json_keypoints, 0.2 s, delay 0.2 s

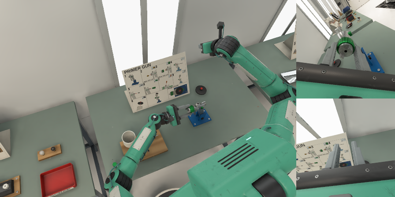R 636 -484 447, 75 -20 -63, -26 -97 0, 26. L 479 -312 174, -20 -98 -1, -70 15 -70, 39. Base. Camera 114 189 1180, 46 -29 -84, -55 -84 -1
{"right": {"points": [545.6, -460.5, 522.9, 641.5, -461.8, 447.2, 629.6, -506.5, 447.0]}, "left": {"points": [503.2, -194.0, 175.2, 458.3, -307.1, 153.7, 499.2, -315.9, 194.8]}, "base": [0.0, 0.0, 0.000]}

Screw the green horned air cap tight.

{"right": {"points": [545.4, -461.0, 522.7, 641.4, -462.3, 447.0, 629.4, -507.0, 446.8]}, "left": {"points": [503.4, -194.2, 175.0, 455.0, -306.5, 150.0, 503.0, -316.8, 197.9]}}
